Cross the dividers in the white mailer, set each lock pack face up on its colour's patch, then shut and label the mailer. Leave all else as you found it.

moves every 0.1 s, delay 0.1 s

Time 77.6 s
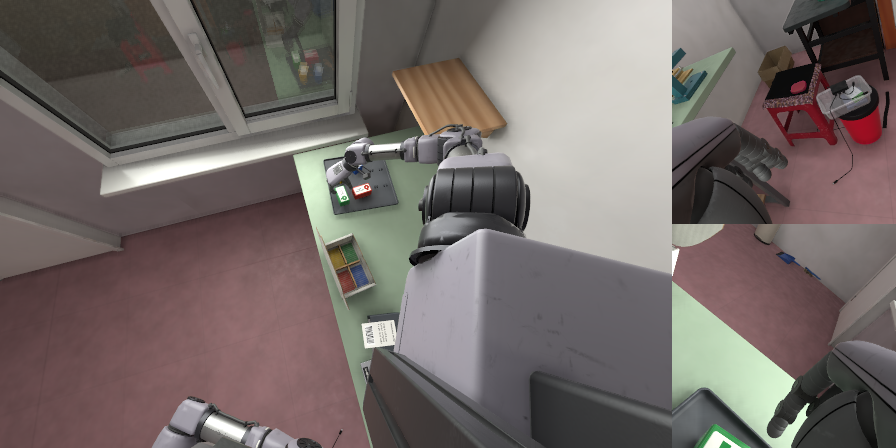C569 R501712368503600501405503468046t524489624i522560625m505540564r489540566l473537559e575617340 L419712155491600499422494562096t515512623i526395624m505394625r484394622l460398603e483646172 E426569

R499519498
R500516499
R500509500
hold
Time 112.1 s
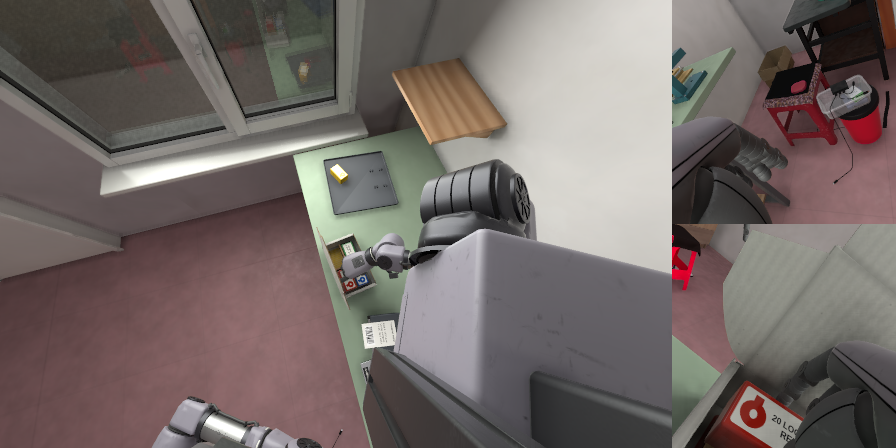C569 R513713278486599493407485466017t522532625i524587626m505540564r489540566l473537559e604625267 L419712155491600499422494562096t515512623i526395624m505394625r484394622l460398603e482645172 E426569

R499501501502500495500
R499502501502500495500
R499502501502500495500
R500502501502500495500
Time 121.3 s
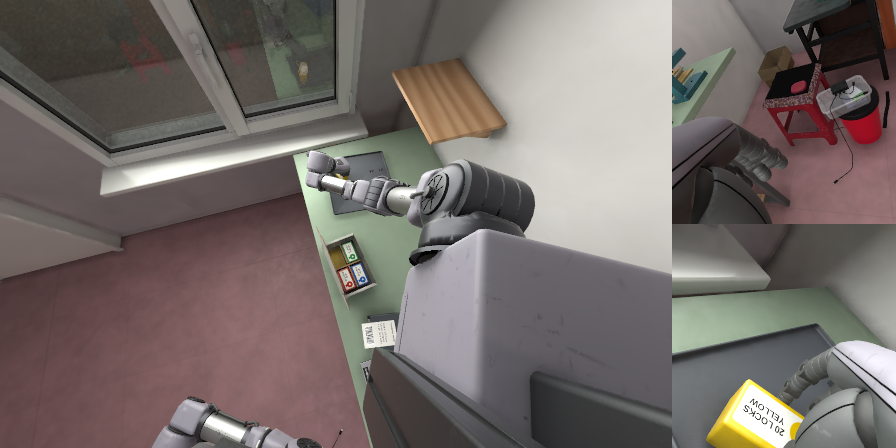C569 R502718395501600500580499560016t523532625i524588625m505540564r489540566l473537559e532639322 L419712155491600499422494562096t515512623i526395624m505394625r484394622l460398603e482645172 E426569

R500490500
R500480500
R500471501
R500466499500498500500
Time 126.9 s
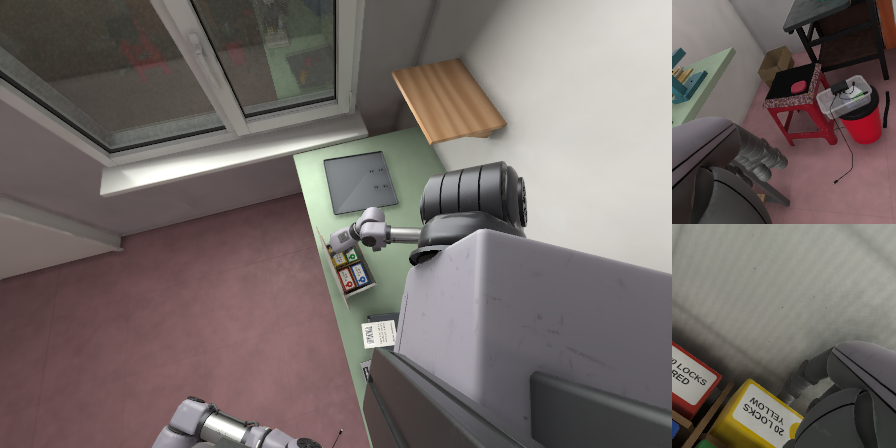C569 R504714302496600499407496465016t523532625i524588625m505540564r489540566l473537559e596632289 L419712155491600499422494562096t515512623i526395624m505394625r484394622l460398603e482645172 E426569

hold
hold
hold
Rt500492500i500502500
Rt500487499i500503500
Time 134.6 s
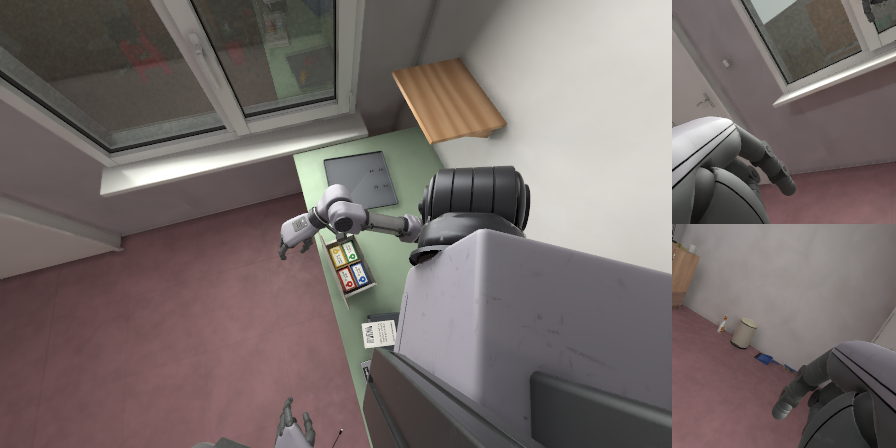C569 R467666289474593472411466468029t515516624i523576626m505544574r489540566l473537560e578642295 L473683186483593534573534441029t515484624i523424625m505456574r489460566l473463560e568616129 E426569

R500500500500499500500
hold
hold
hold
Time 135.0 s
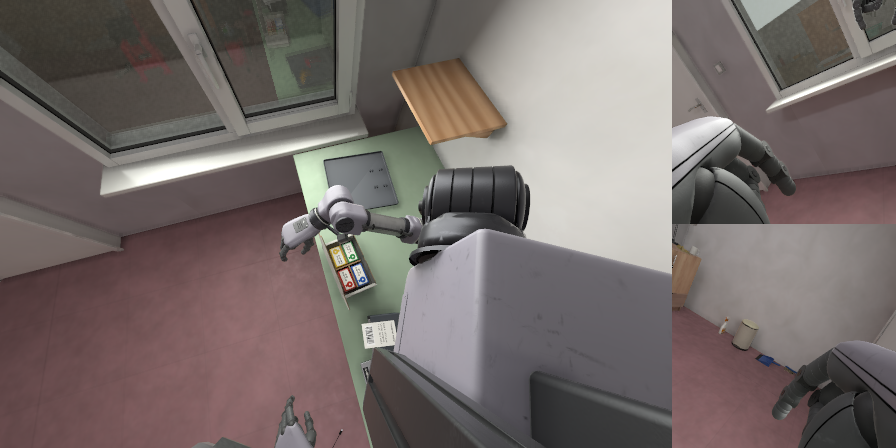C569 R468666289474593472412466468029t515516624i523576626m505544574r489540566l473537560e579642295 L474683186485592535572535440029t515484624i523424625m505456574r489460566l473463560e566615126 E426569

R500498500 L500498500
R500491500e501491500 L500491500e500491500
R500483500e501482500 L500483500e500483501
R500477501e500477501 L500477500e500477500
R500475500e500478502 L500475500e500477499
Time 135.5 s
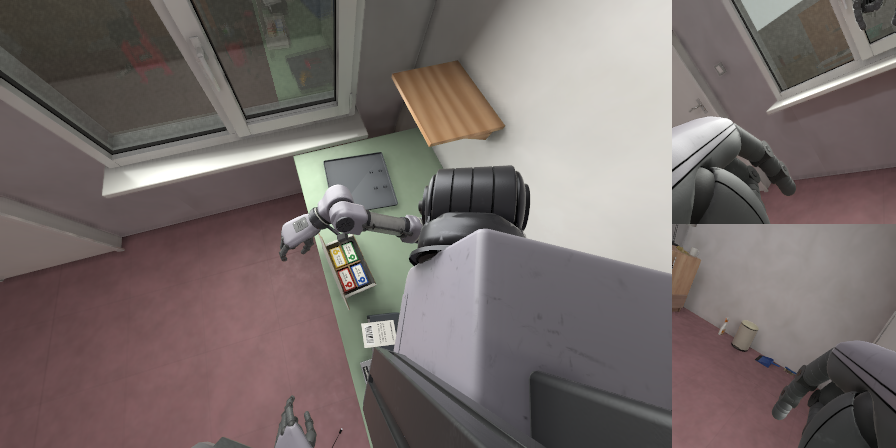C569 R468665289474593472412466468029t515516624i523576626m505544574r489540566l473537560e579641295 L474683186485592535572534440029t515484624i523424625m505456574r489460566l473463560e566614126 E426569

R500474500e500478502 L500474500e501476498
R500480500e500479500 L500479500e500480500
R500486500e500480497 L500486500e499483503
hold
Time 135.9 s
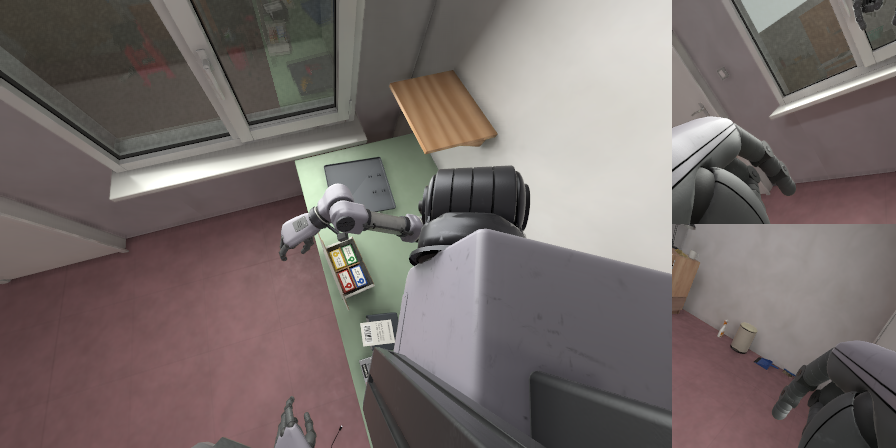C569 R468664289475593472412466468029t515516624i523576626m505544574r489540566l473537560e579642296 L474682186485592535572534440029t515484624i523424625m505456574r489460566l473463560e566614126 E426569

hold
R500500500
hold
hold
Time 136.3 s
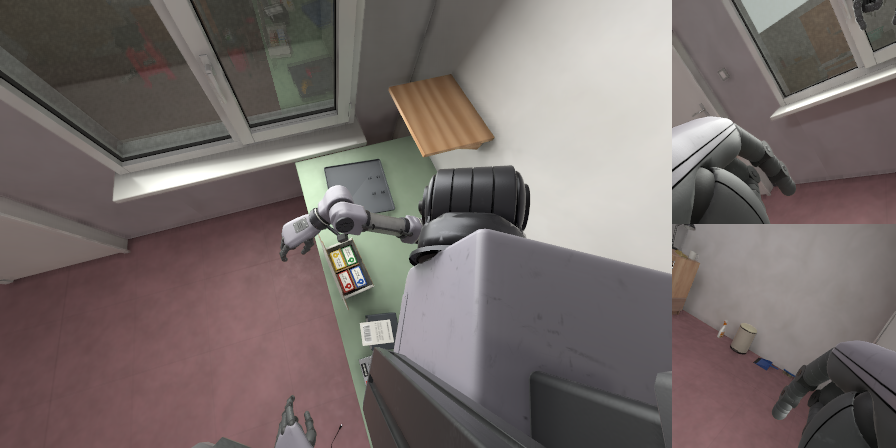C569 R468666289475593472412466468029t515516624i523576626m505544574r489540566l473537560e579642295 L474684186485592535572534440029t515484624i523424625m505456574r489460566l473463560e566615126 E426569

B501500502
B506499508
B513499518
B521499528
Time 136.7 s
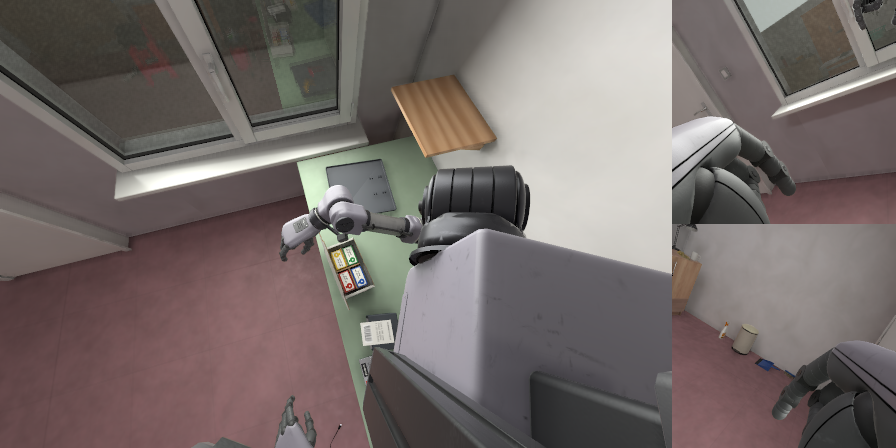C569 R468666289475593472412466468029t515516624i523576626m505544574r489540566l473537560e578642295 L474683186485592535572534440029t515484624i523424625m505456574r489460566l473463560e566615126 E426569

B529499539
B536498548
B542498558
B546499564
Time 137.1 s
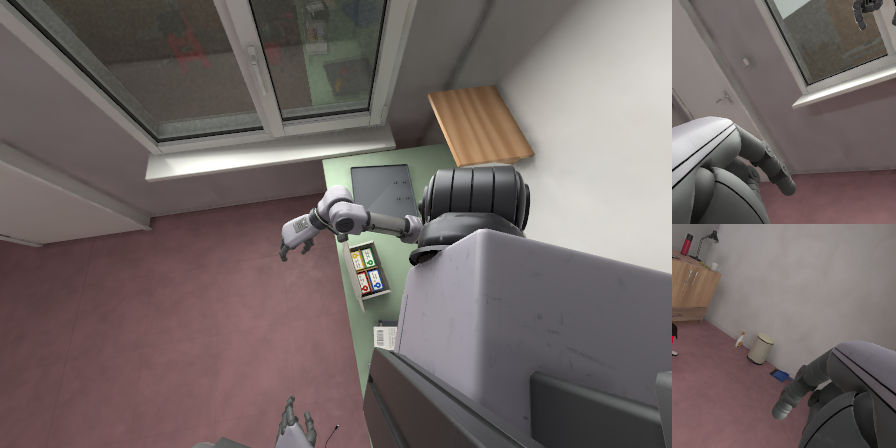C569 R467666289474593472412466468029t515516624i523576626m505544574r489540566l473537560e579642295 L474683186485592535572535440029t515484624i523424625m505456574r489460566l473463560e566615126 E426569

B552499572
B555499575
B559499580
B559500581
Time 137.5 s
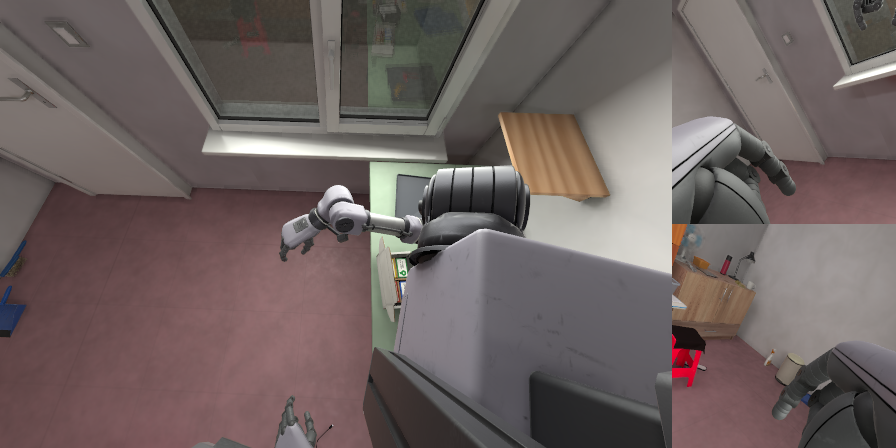C569 R468666289475593472412466468029t515516624i523576626m505544574r489540566l473537560e583642292 L474683186485592535572535440029t515484624i523424625m505456574r489460566l473463560e566615124 E426569

B559500581
B559500580
B558499580
B555499576
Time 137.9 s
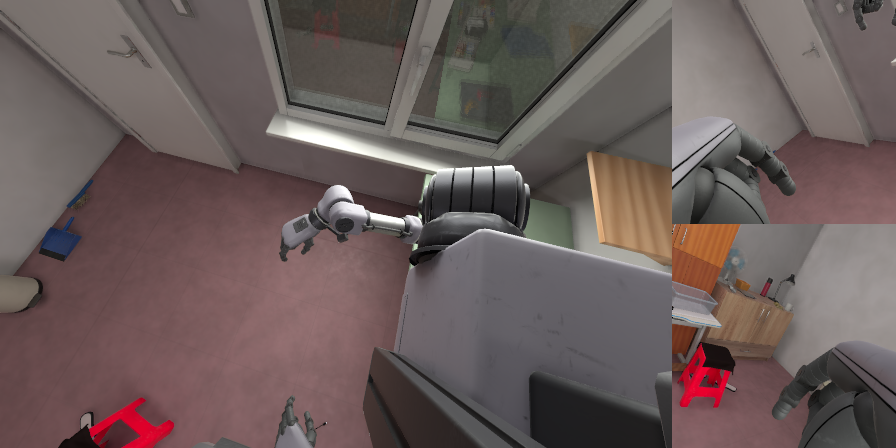C569 R468666289475593472412466468029t515516624i523576626m505544574r489540566l473537560e584642292 L474683186485592535572535440029t515484624i523424625m505456574r489460566l473463560e566615124 E426569

B551499570
B546499562
L501500500 B541499556
B535499548
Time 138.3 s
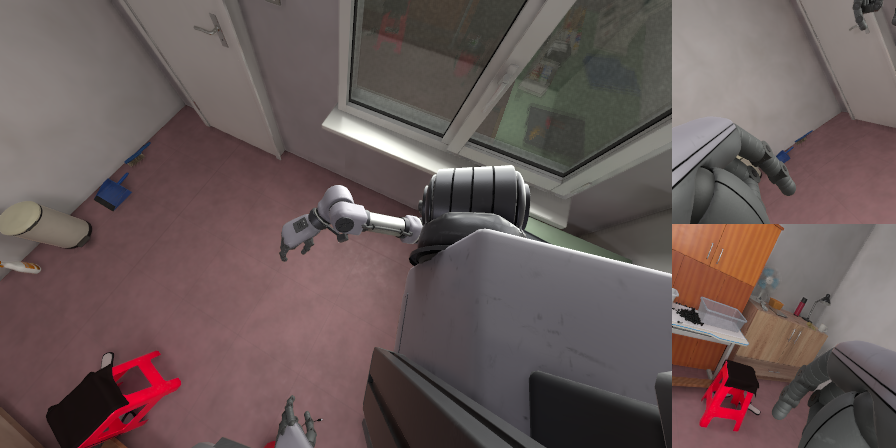C569 R467666289475593472412466468029t515516624i523576626m505544574r489540566l473537560e579642295 L474683186485592535572535440029t515484624i523424625m505456574r489460566l473463560e566615126 E426569

B527499538
B520499529
B513499519
hold
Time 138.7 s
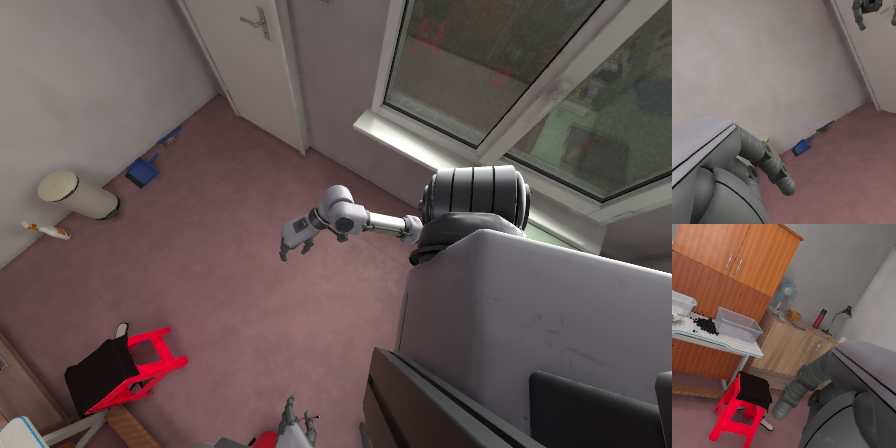C569 R467666289475593472412466468029t515516624i523576626m505544574r489540566l473537560e579642295 L474683186485592535572535440029t515484624i523424625m505456574r489460566l473463560e567615126 E426569

B500500503
B498500505
B498501510
B498501515
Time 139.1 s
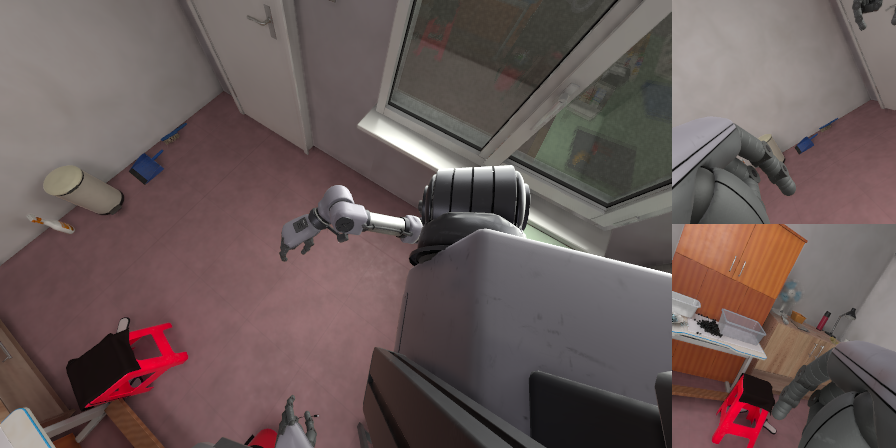C569 R468666289475593472412466468029t515516624i523576626m505544574r489540566l473537560e579642295 L474683186485592535572534440029t515484624i523424625m505456574r489460566l473463560e566615126 E426569

B497502519
B496502524
B495503528
B495503531
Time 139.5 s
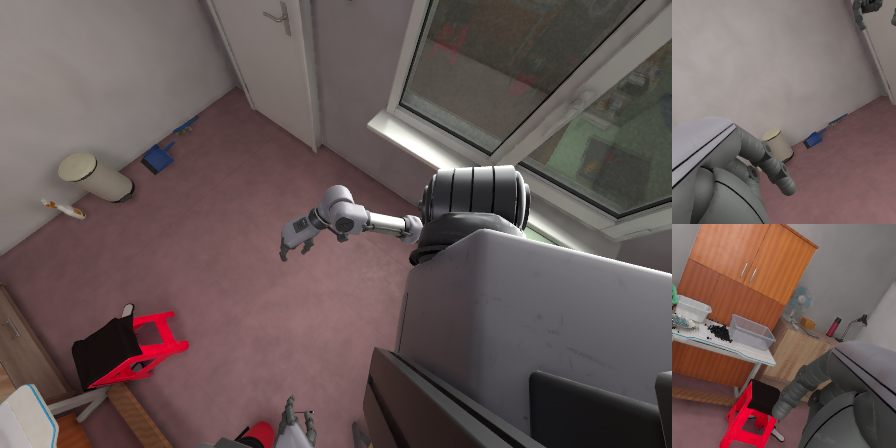C569 R468666289475593472412466468029t515516624i523576626m505544574r489540566l473537560e579642295 L474683186485592535572534440029t515484624i523424625m505456574r489460566l473463560e566615126 E426569

B494503535
B493504539
B492504544
B491504548
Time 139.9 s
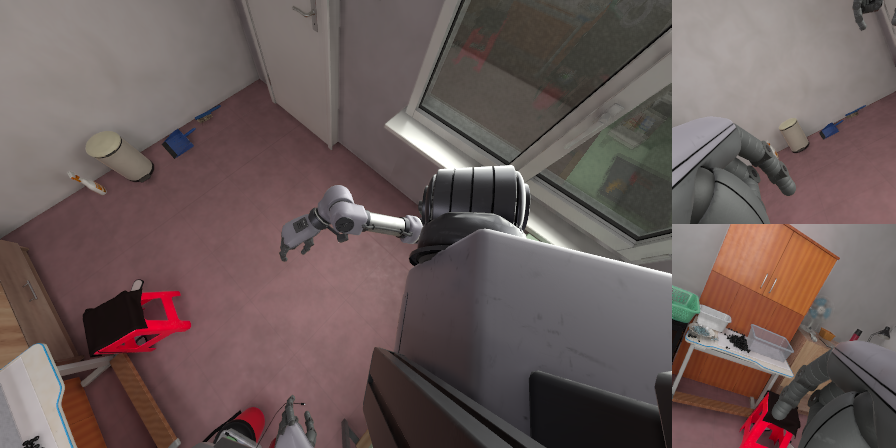C569 R467666289475593472412466468029t515516624i523576626m505544574r489540566l473537560e579642294 L474683186485592535572535440029t515484624i523424625m505456574r489460566l473463560e564615126 E426569

B490505550
B490505554
B489505559
L500500500 B489505561
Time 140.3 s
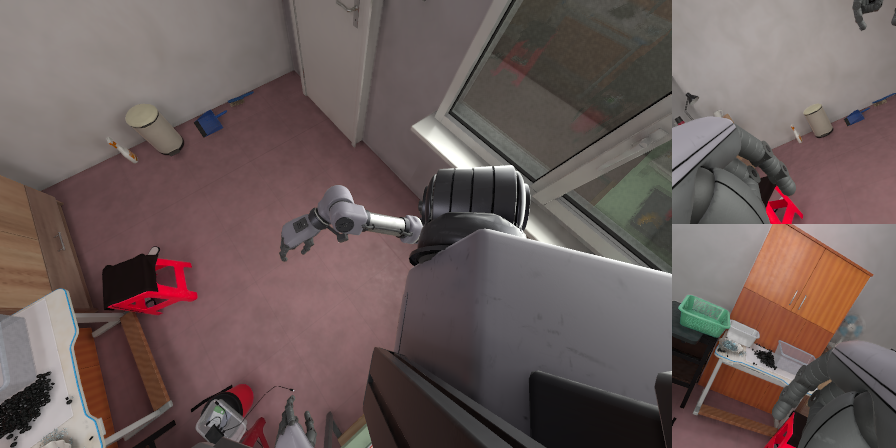C569 R467666289475593472412466468029t515516624i523576626m505544574r489540566l473537560e580642294 L474683186485592535572534440029t515484624i523424625m505456574r489460566l473463560e564615126 E426569

B488506564
B488506568
B487506571
B486506573
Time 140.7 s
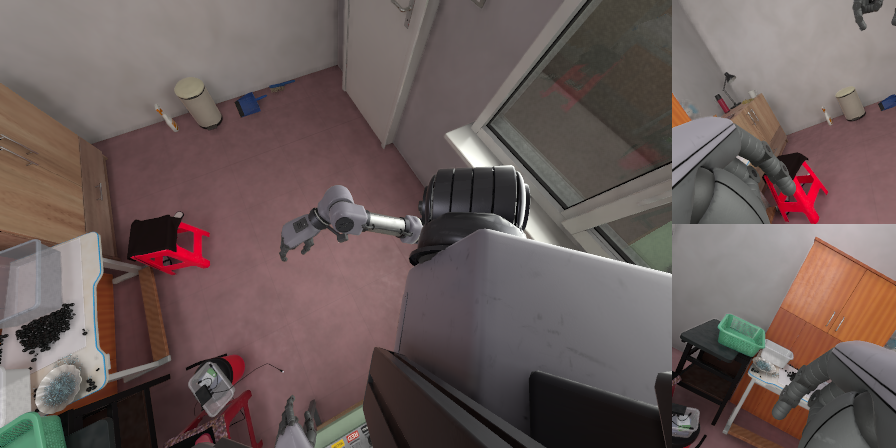C569 R467666289475593472412466468029t515516624i523576626m505544574r489540566l473537560e578642295 L474683186485592535572535440029t515484624i523424625m505456574r489460566l473463560e566615126 E426569

B486507576
B486507578
B485507580
B484507582
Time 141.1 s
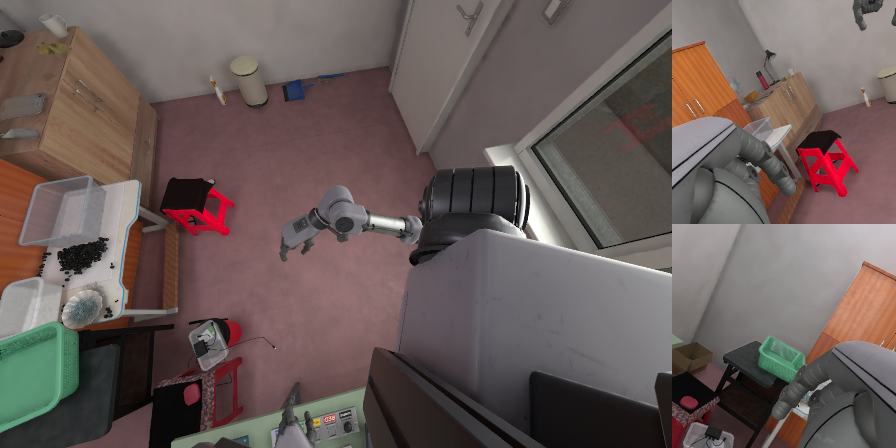C569 R467666289475593472412466468029t515516624i523576626m505544574r489540566l473537560e580642294 L474683186485592535572535440029t515484624i523424625m505456574r489460566l473463560e563615126 E426569

B484507582
B484507585
B484508587
B484508588
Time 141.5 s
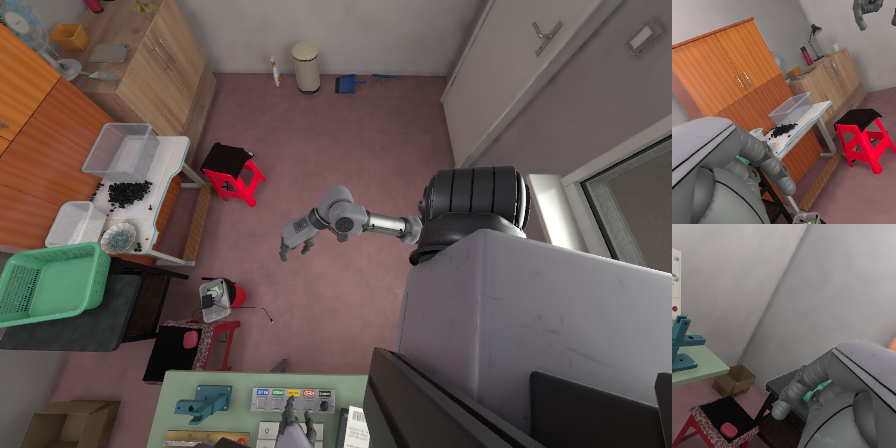C569 R467666289475593472412466468029t515516624i523576626m505544574r489540566l473537560e580642294 L474683186485592535572535440029t515484624i523424625m505456574r489460566l473463560e563615126 E426569

B484508589
B483507589
B483507589
B483507589
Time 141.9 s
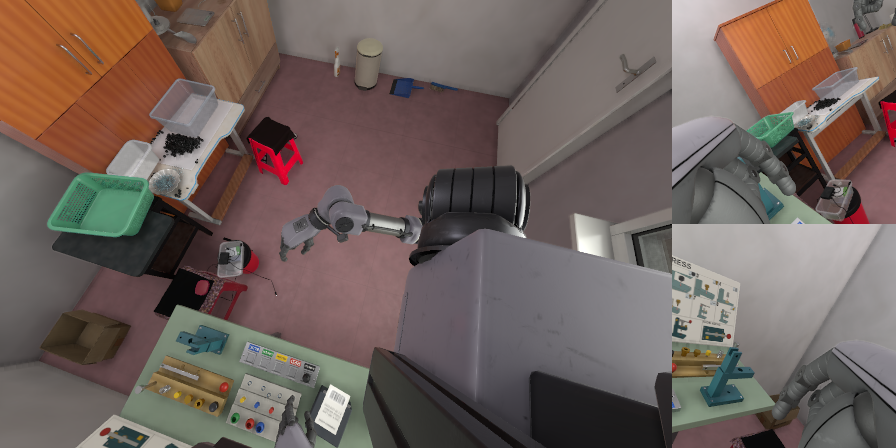C569 R467666289475593472412466468029t515516624i523576626m505544574r489540566l473537560e580642294 L474683186485592535572535440029t515484624i523424625m505456574r489460566l473463560e563615126 E426569

B483508591
B483508592
B483508591
B483507590
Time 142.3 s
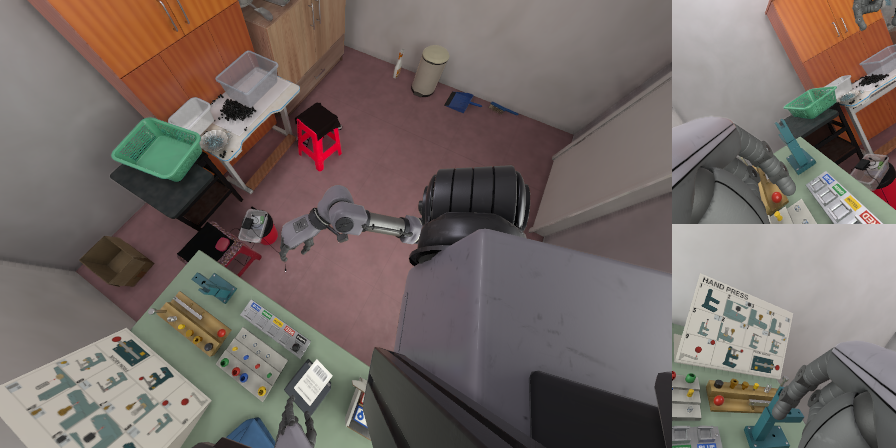C569 R467666289475593472412466468029t515516624i523576626m505544574r489540566l473537560e580642294 L474683186485592535572535440029t515484624i523424625m505456574r489460566l473463560e562615126 E426569

B483507589
B484508588
B484508588
B484507586
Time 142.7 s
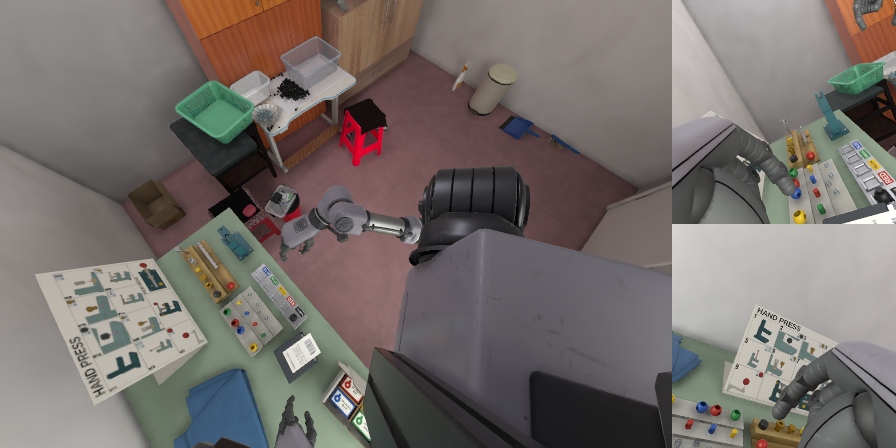C569 R468666289475593472412466468029t515516624i523576626m505544574r489540566l473537560e580642294 L474683186485592535572535440029t515484624i523424625m505456574r489460566l473463560e563615126 E426569

B484507584
B485507580
B485507579
B486507577
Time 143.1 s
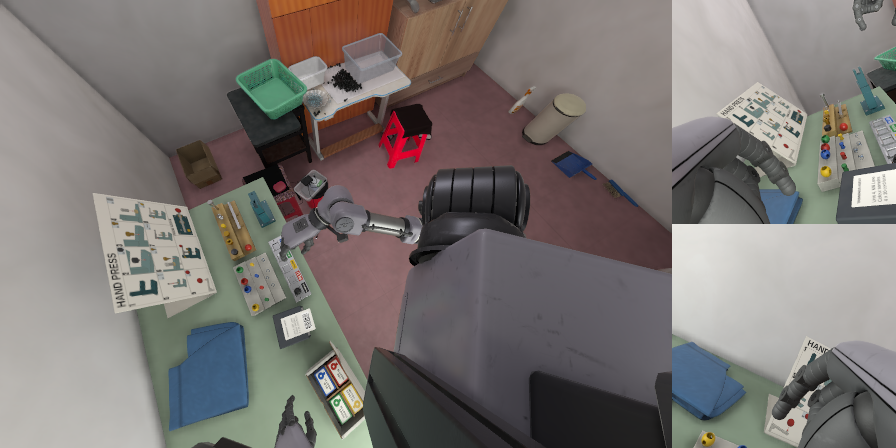C569 R467666289475593472412466468029t515516624i523576626m505544574r489540566l473537560e578642295 L474683186485592535572535440029t515484624i523424625m505456574r489460566l473463560e566615126 E426569

B486506574
B486506573
B487506572
B488506567
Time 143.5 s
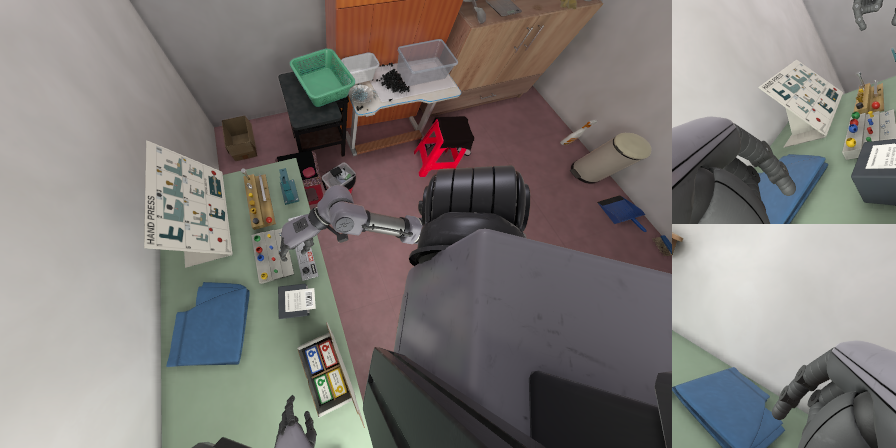C569 R468666289475593472412466468029t515516624i523576626m505544574r489540566l473537560e578642295 L474683186485592535572534440029t515484624i523424625m505456574r489460566l473463560e566615126 E426569

B488506564
B489506560
B489505558
B490505555
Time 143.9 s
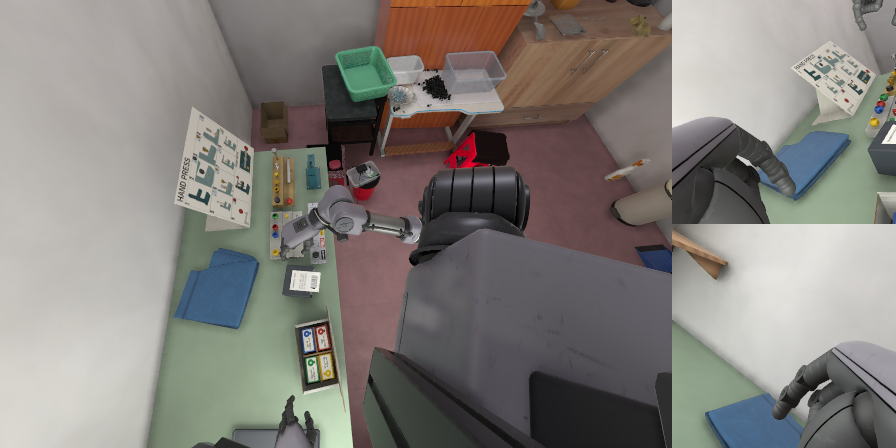C569 R467666289475593472412466468029t515516624i523576626m505544574r489540566l473537560e578642295 L474683186485592535572535440029t515484624i523424625m505456574r489460566l473463560e566615126 E426569

B491505551
B491504547
B492504544
B493504539
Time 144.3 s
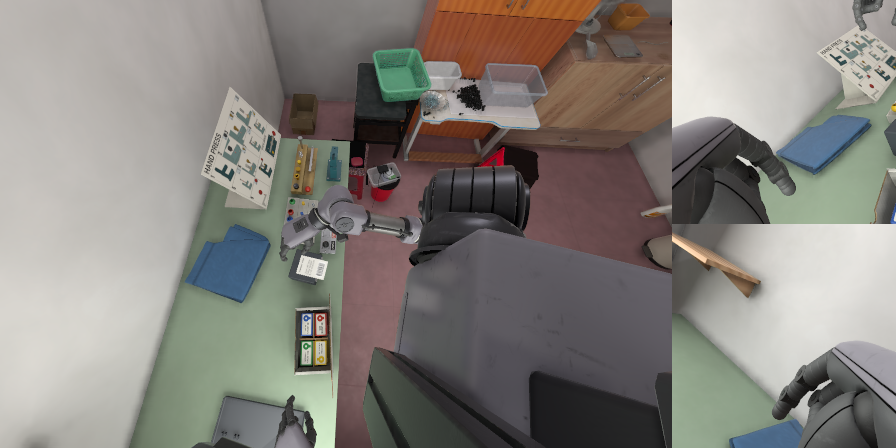C569 R467666289475593472412466468029t515516624i523576626m505544574r489540566l473537560e579642294 L474683186485592535572535440029t515484624i523424625m505456574r489460566l473463560e564615126 E426569

B494503535
B494503531
B495503528
B496502524
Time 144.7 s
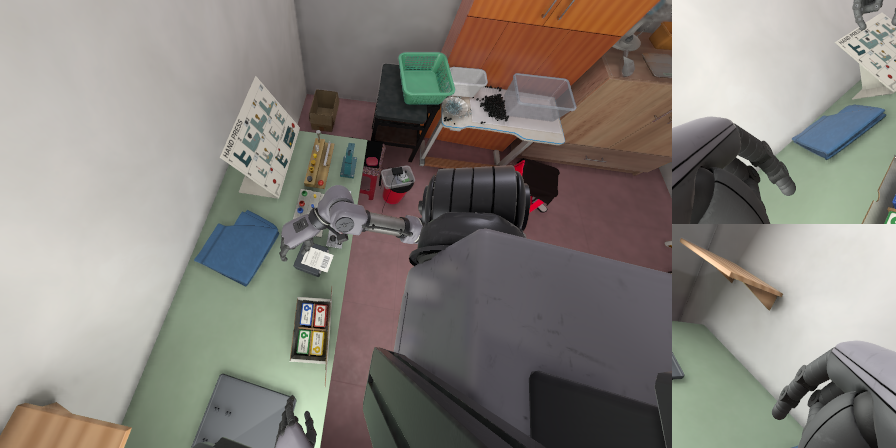C569 R468666289475593472412466468029t515516624i523576626m505544574r489540566l473537560e579642295 L474683186485592535572535440029t515484624i523424625m505456574r489460566l473463560e565615126 E426569

B496502520
B497501515
B498501510
B499501506
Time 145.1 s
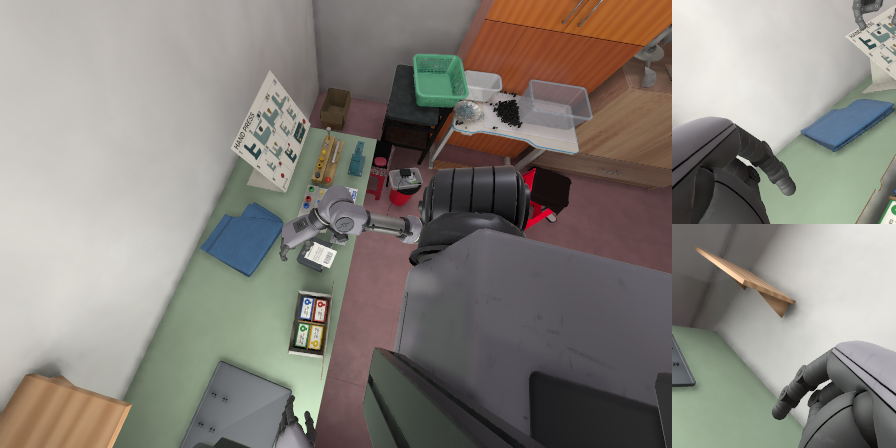C569 R468666289475593472412466468029t515516624i523576626m505544574r489540566l473537560e579642295 L474683186485592535572534440029t515484624i523424625m505456574r489460566l473463560e566615126 E426569

hold
hold
hold
E503500
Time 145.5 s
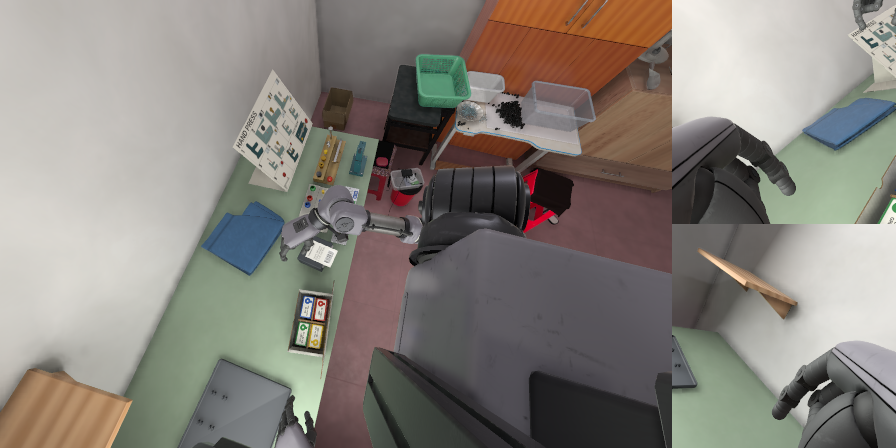C569 R467666289474593472412466468029t515516624i523576626m505544574r489540566l473537560e579642295 L474683186485592535572534440029t515484624i523424625m505456574r489460566l473463560e566615126 E426569

E519500
E546500
E579500
E610500
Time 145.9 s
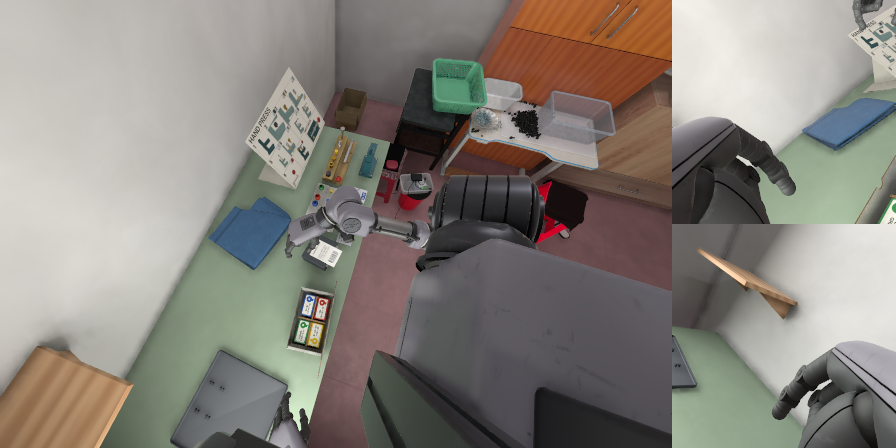C569 R473666292472593475409466477029t515516624i523576626m505544574r489540566l473537560e585642286 L469683189489592536565534433029t515484624i523424625m505456574r489460566l473463560e555615120 E432569

E635500
E651500
E654500
E647500
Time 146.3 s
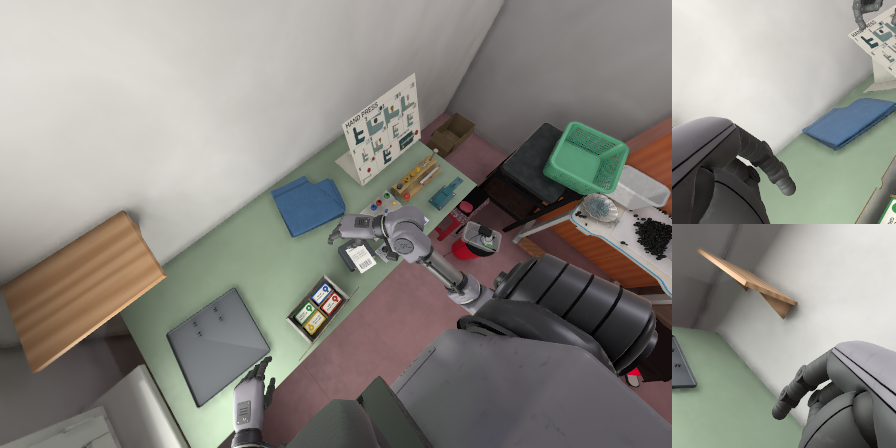C569 R508666296463593494411466529029t515516624i523576626m505544574r489540566l473537560e599642232 L450683212510592537519534408029t515484624i523424625m505456574r489460566l473463560e485615108 E464569

E631500
E605500
E570500
hold
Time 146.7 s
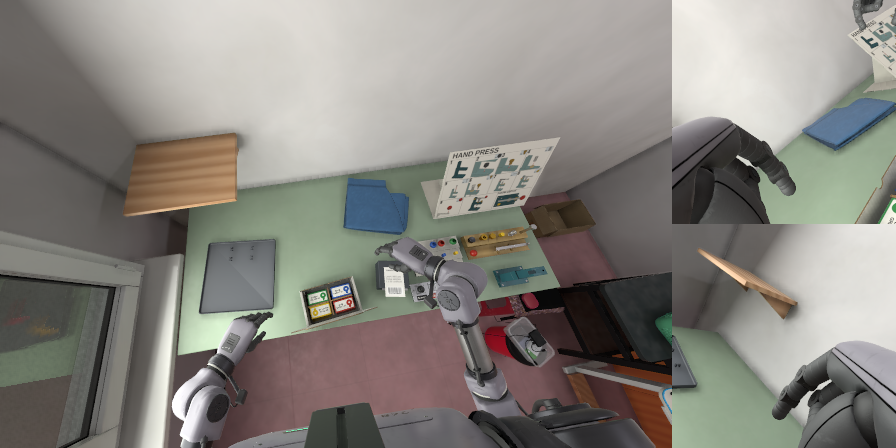C569 R539666283465593514438466571029t515516624i523576626m505544574r489540566l473537560e584642181 L446683241527592526469534411029t515484624i523424625m505456574r489460566l473463560e423615133 E495569

hold
hold
hold
hold
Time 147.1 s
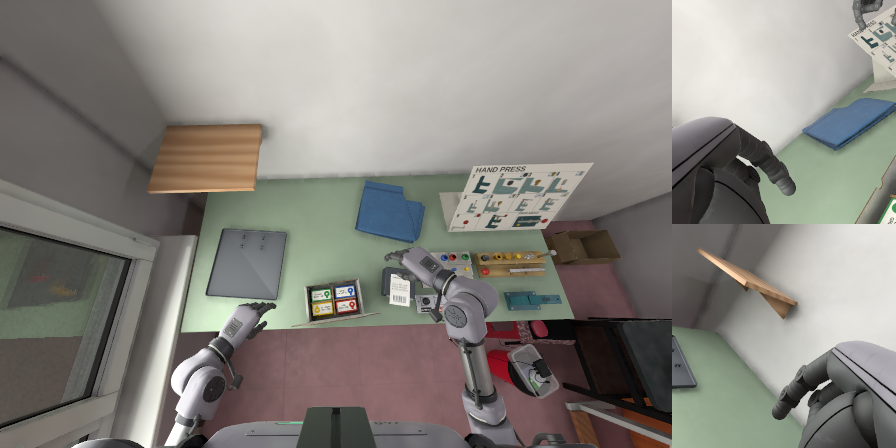C569 R544666279466593517445466576029t515516624i523576626m505544574r489540566l473537560e580642174 L447683245530592524462534414029t515484624i523424625m505456574r489460566l473463560e414615140 E500569

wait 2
B500500496
B501499484
B501499473
B501499472
B501499483
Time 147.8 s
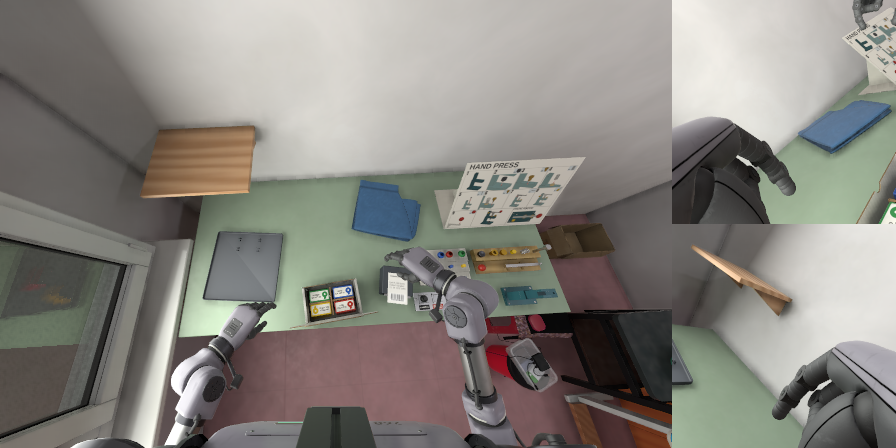C569 R544666279466593517445466576029t515516624i523576626m505544574r489540566l473537560e579642173 L447683245530592524462535414029t515484624i523424625m505456574r489460566l473463560e414615141 E500569

hold
hold
hold
hold
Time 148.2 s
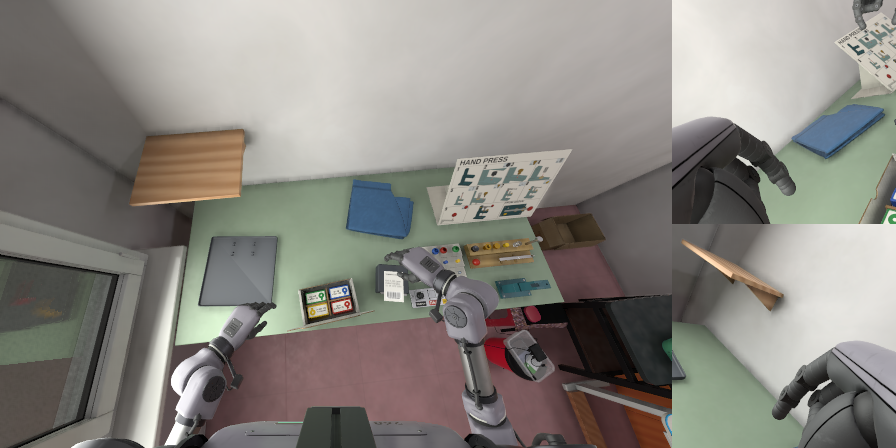C569 R544666279466593517445466576029t515516624i523576626m505544574r489540566l473537560e580642174 L447683245530592524462534414029t515484624i523424625m505456574r489460566l473463560e414615140 E500569

hold
R496507491500497500500 L504502497500501500500
R492515482500494500500 L508504493500503500500
R489523472500491500500 L512507489500504500500
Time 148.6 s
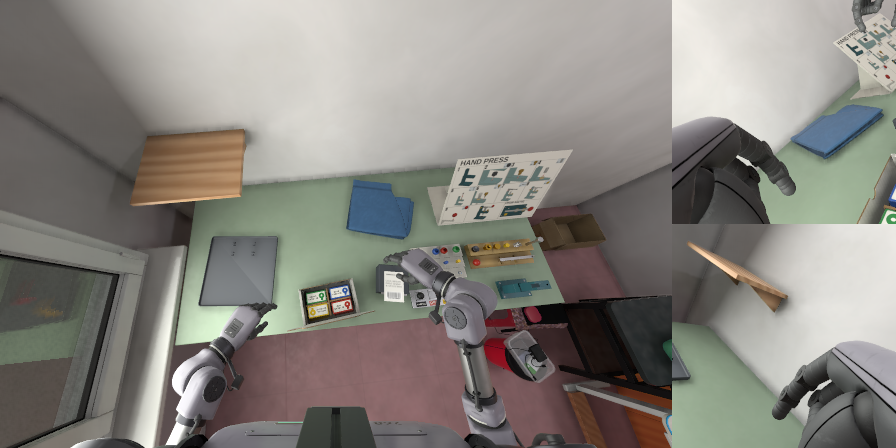C569 R542668277466593516443466575029t515516624i523576626m505544574r489540566l473537560e579642173 L448684245530592524461535415029t515484624i523424625m505456574r489460566l473463560e415615140 E500569

R486526468500489500500 L514508488500505500500
R485529464500487500500 L516509486500506500500
R485529465500487500500 L516509486500506500500
R485528465500488500500 L515509487500505500500
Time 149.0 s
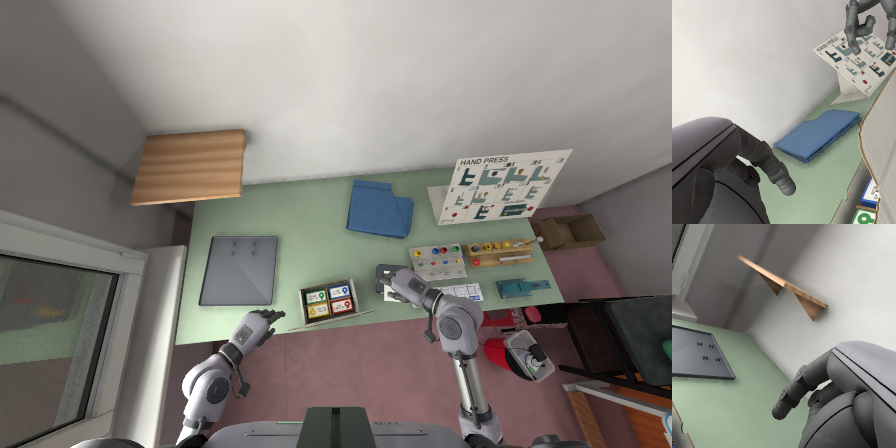C569 R536681261464593510430466562029t515516624i523576626m505544574r489540566l473537560e574638163 L455688238531593521453535419029t515484624i523424625m505456574r489460566l473463560e423616137 E500569

R486526467499489500500 L514508488500505500500
R488522472499490501500 L511506490499504499500
R491516481500493501500 L508504494499503499500
R496509490500496500500 L505502497
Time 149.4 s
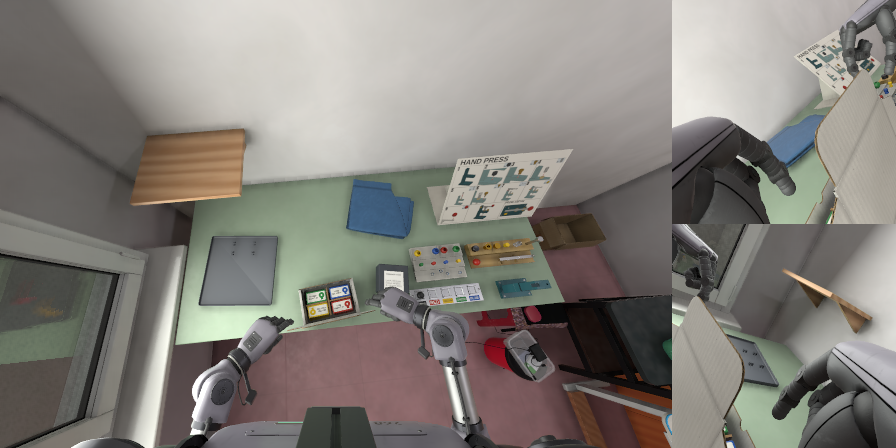C569 R530690249462592505422465552029t515516624i523576626m505544574r489540566l473537560e569637158 L460691234533592519449534421029t515484624i523424625m505456574r489460566l473463560e428616136 E500569

hold
hold
R500500500
R500501500 L500501500
R499509499 L502509500
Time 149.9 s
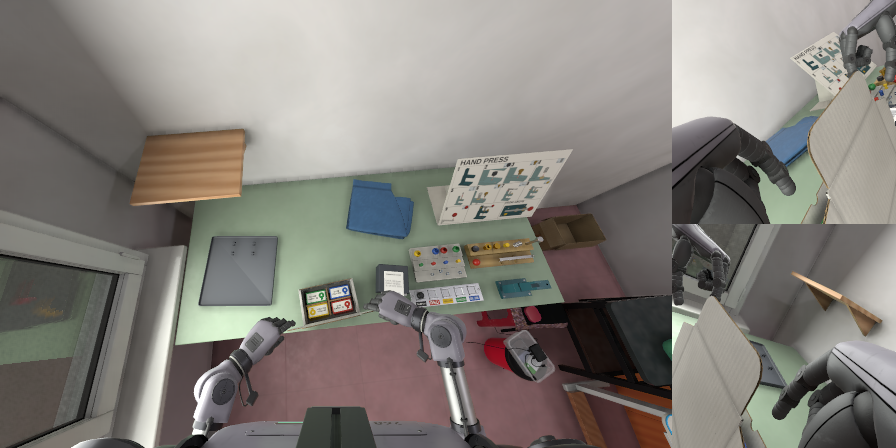C569 R530691248462593504421466551029t515516624i523576626m505544574r489540566l473537560e568637158 L460691234533592519449534421029t515484624i523424625m505456574r489460566l473463560e428616136 E500569

R499517499 L504517500
R500520500 L504520499
R501518500 L502519499
R500517500 L500517500
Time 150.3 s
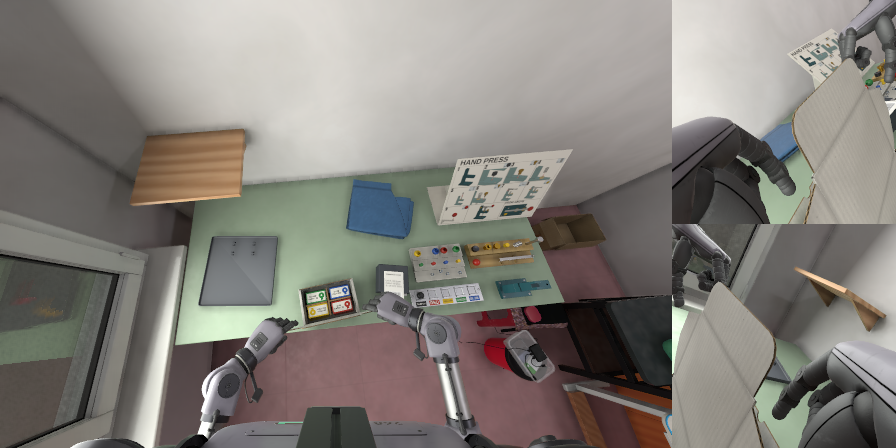C569 R530699248462592504421466551029t515516624i523576626m505544574r489540566l473537560e567638159 L462699233533592519449534421029t515484624i523424625m505456574r489460566l473463560e431620138 E500569

R500515500 L500515500
R500510500 L500509500
L500503500
hold
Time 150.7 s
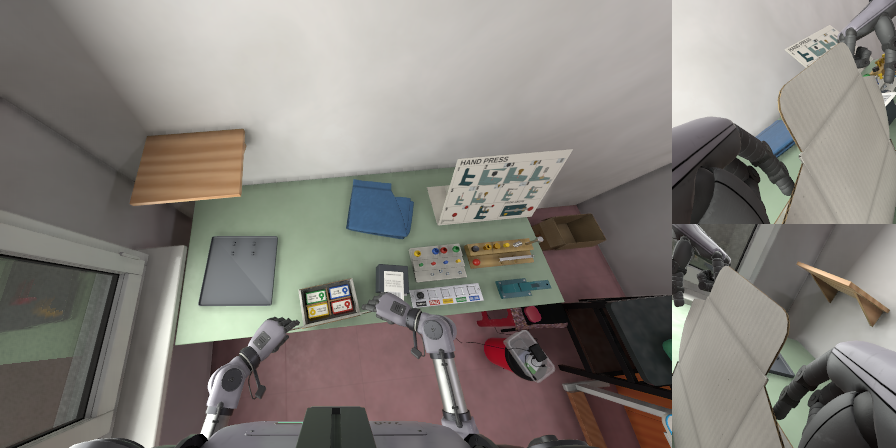C569 R530703248462593504421466551029t515516624i523576626m505544574r489540566l473537560e566639160 L462703233533592519449534421029t515484624i523424625m505456574r489460566l473463560e431621140 E500569

hold
Rt500502500i500498500 Lt500498500i500501500
Rt500505500i500495500 Lt500495500i500504500
hold
Rt500504500i500495500 Lt500496500i500505500
Rt500504500i500495500 Lt500496500i500504500
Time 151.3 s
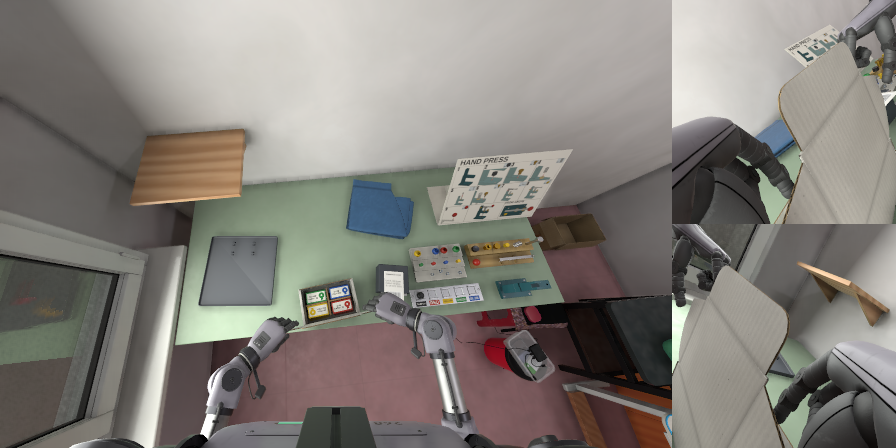C569 R530703248462593504421466551021t515521624i523571626m505544574r489540566l473537560e566639160 L461703233533592519449534421022t515479624i523428625m505456574r489460566l473463560e431621140 E500569

Rt500504500i500495500 Lt500496500i500504500
Rt500504500i500495500 Lt500496500i500504500
Rt500504500i500495500 Lt500496500i500504500
Rt500504500i500495500 Lt500496500i500504500
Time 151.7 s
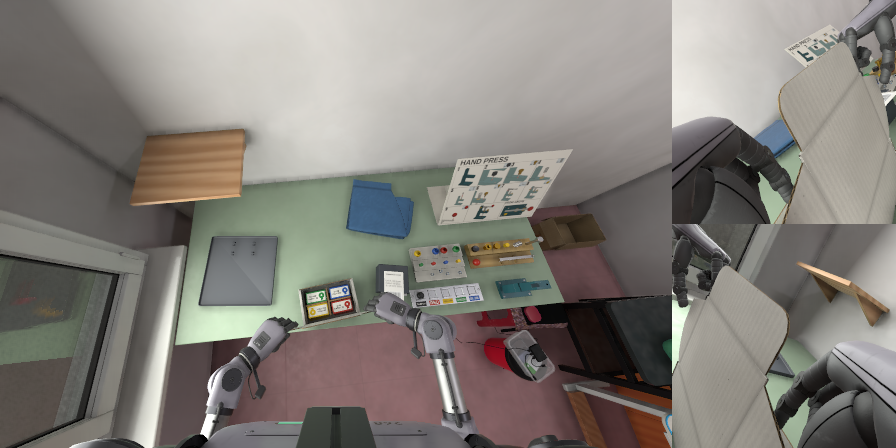C569 R530703248462593504421466551015t515525624i522566626m505544574r489540566l473537560e566639160 L461703233533592519449534421016t515475624i522432625m505456574r489460566l473463560e431621140 E500569

Rt500504500i500495500 Lt500496500i500504500
Rt500504500i500495500 Lt500496500i500504500
Rt500504500i500494500 Lt500496500i500504500
Rt500504500i500498500 Lt500496500i500505500
